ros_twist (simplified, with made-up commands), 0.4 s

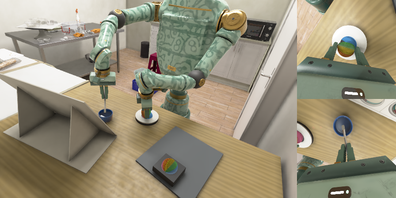R 562 -99 107, -3 -3 -100, 77 -64 0, 6. L 439 74 48, -26 -11 -96, 68 68 -26, 54. Base. Camera 967 501 554, -66 -53 -54, -66 75 7

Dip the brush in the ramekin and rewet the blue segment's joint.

right_twist: {linear: {x: 0.003, y: 0.002, z: -0.072}, angular: {x: -0.01, y: -0.01, z: 0.06}}
right_gripper: {position: 0.000}
left_twist: {linear: {x: -0.001, y: 0.002, z: -0.001}, angular: {x: 0.00, y: 0.02, z: 0.00}}
left_gripper: {position: 0.053}
cmd_vel: {linear: {x: 0.000, y: 0.000}, angular: {z: 0.000}}
